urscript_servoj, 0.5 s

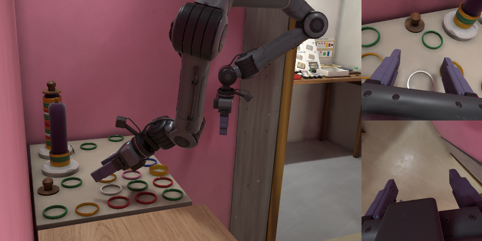R joints -55 9 -12 118 10 -63 6, 80 -215 39, 0 0 -100, 0 -100 0, 94. L joints 22 57 -102 94 51 -30 -113, 382 337 67, 82 1 -58, 0 -100 0, 72. Torso joints 615. Base. Camera 28 1309 519, 14 -95 -29, -99 -15 3
servoj([-0.9562, 0.1635, -0.2154, 2.0640, 0.1802, -1.0944, 0.0966]) # right
rq_move(0) # right
servoj([0.3850, 0.9903, -1.7827, 1.6350, 0.8953, -0.5267, -1.9699]) # left
rq_move(61) # left
set_torso([0.615])
set_base([0.000, 0.000, 0.0000])

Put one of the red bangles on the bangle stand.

servoj([-0.9542, 0.1638, -0.2158, 2.0611, 0.1811, -1.0929, 0.0964]) # right
servoj([0.3019, 1.0773, -1.8654, 1.6079, 1.0284, -0.4104, -1.9243]) # left
